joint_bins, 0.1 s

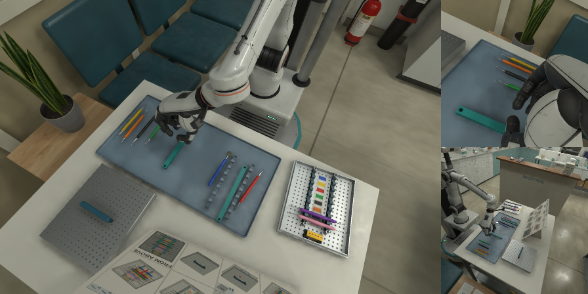R joints -1 1 110 -64 76 93, 579 -131 44, 25 -1 -97, -4 -100 -1, 2, tips 25 50 155, 25 85 156, 9 61 104, -14 57 91, -31 56 82. Torso joints 256. Base. Camera 853 142 682, -43 -18 -88, -45 89 4

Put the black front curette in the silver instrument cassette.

140 135 114 133 137 104 4 128 128 128 128 128 128 128 128 128 128 128 128 128 128 128 128 128 128 128
